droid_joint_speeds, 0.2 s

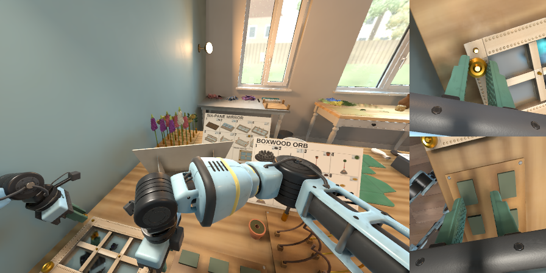R joints 108 12 -84 108 82 -95 32, 398 24 138, 1 4 -100, 89 -46 -1, 33. L joints 117 48 -104 75 -75 60 -36, 623 316 81, 16 -28 -95, -85 -52 1, 23. Torso joints 399. Base. Head -15 28. Camera 205 -24 564, 85 -23 -47, -26 -97 0

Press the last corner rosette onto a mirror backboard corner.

[0.06, 0.47, 0.24, 0.32, 0.15, -0.11, 0.58, 0.70, -0.15, -0.07, 0.00, -0.13, -0.01, -0.11, -0.09, 1.00, 0.000, 0.000, 0.000, 0.00, 0.00, 0.00]
